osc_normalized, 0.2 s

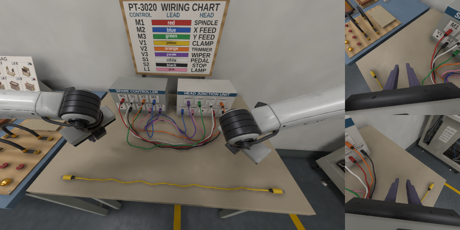R 394 -254 95, 30 -51 -80, -84 -54 3, 26. L 408 319 109, 31 44 -85, 83 -55 2, 26. Base. Head 3 44. Camera 152 5 487, 72 4 -69, 5 -100 0

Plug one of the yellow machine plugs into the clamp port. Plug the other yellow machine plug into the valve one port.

[-0.178, -0.134, -0.039, -0.020, -0.020, -0.202, 0.59, -0.194, 0.115, -0.063, -0.010, 0.027, 0.216, 0.59, 0.000, 0.000, 0.000, 0.000, 0.000]
